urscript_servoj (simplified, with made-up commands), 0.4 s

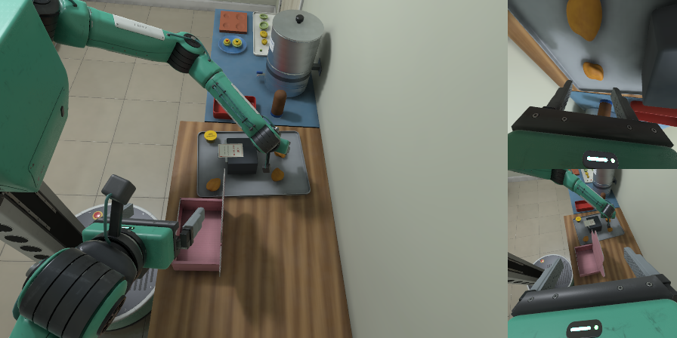R joints 46 63 -10 127 -66 85 -29, 442 -247 560, 21 72 -66, 98 -12 18, 110. L joints 59 23 -84 66 31 -81 -58, 728 253 84, 33 47 -82, -91 39 -14, 70. Torso joints 763. Base. Camera 540 -466 1043, 8 54 -84, 100 -1 9
right: servoj([0.8060, 1.1077, -0.1810, 2.2171, -1.1545, 1.4788, -0.5028])
right: rq_move(0)
left: servoj([1.0362, 0.4080, -1.4711, 1.1530, 0.5479, -1.4207, -1.0116])
left: rq_move(93)
set_torso([0.763])
set_base([0.000, 0.000, 0.0000])

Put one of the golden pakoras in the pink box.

left: servoj([1.0458, 0.3616, -1.5374, 1.0629, 0.5470, -1.4318, -1.1764])
set_base([0.000, 0.000, -0.0003])
